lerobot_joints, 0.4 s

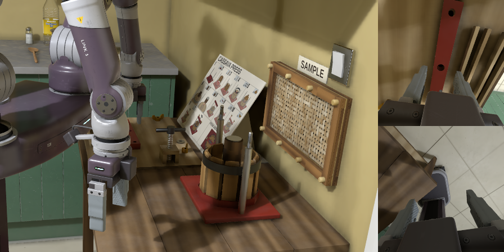R joints -7 -3 51 113 0 19 7, 311 -158 143, 0 0 -100, 0 -100 0, 94. L joints 89 34 34 91 -1 21 -148, 67 569 68, 0 0 -100, -86 -51 0, 52. Torso joints 749. Base. Camera 653 -962 624, -23 92 -33, 96 26 7
{"right_j1.pos": -6.6, "right_j2.pos": -2.9, "right_j3.pos": 50.8, "right_j4.pos": 113.4, "right_j5.pos": -0.1, "right_j6.pos": 18.8, "right_j7.pos": 6.7, "right_grip.pos": 100, "left_j1.pos": 88.8, "left_j2.pos": 33.7, "left_j3.pos": 34.0, "left_j4.pos": 91.3, "left_j5.pos": -0.7, "left_j6.pos": 20.7, "left_j7.pos": -147.7, "left_grip.pos": 55, "t1.pos": 748.7, "forward.pos": 0.0, "left.pos": 0.0, "turn_left.pos": 0.0}

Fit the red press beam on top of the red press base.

{"right_j1.pos": -6.7, "right_j2.pos": -3.0, "right_j3.pos": 50.8, "right_j4.pos": 113.4, "right_j5.pos": -0.1, "right_j6.pos": 18.8, "right_j7.pos": 6.8, "right_grip.pos": 100, "left_j1.pos": 88.8, "left_j2.pos": 35.2, "left_j3.pos": 34.6, "left_j4.pos": 90.5, "left_j5.pos": 0.1, "left_j6.pos": 19.0, "left_j7.pos": -148.0, "left_grip.pos": 55, "t1.pos": 748.7, "forward.pos": 0.0, "left.pos": 0.0, "turn_left.pos": 0.0}
